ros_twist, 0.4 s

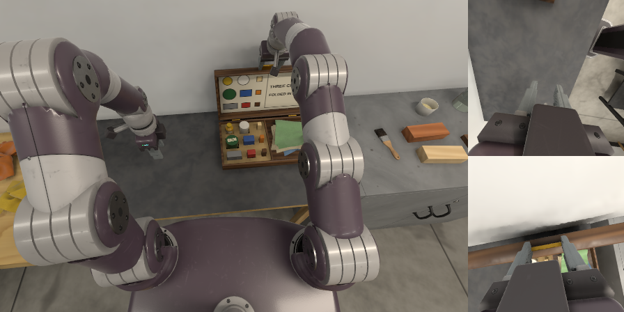R 718 -133 284, 44 2 -90, 8 -100 1, 60. L 383 244 225, 1 0 -100, -99 -11 -1, 36. Base. Head 0 60. Camera 10 0 839, 50 0 -87, 0 -100 0

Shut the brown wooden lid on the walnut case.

right_twist: {linear: {x: -0.010, y: -0.001, z: 0.001}, angular: {x: 0.00, y: -0.02, z: 0.00}}
right_gripper: {position: 0.055}
left_twist: {linear: {x: 0.000, y: 0.000, z: 0.000}, angular: {x: 0.00, y: 0.00, z: 0.00}}
left_gripper: {position: 0.036}
cmd_vel: {linear: {x: 0.000, y: 0.000}, angular: {z: 0.000}}
head: {pan: 0.00, tilt: 0.00}
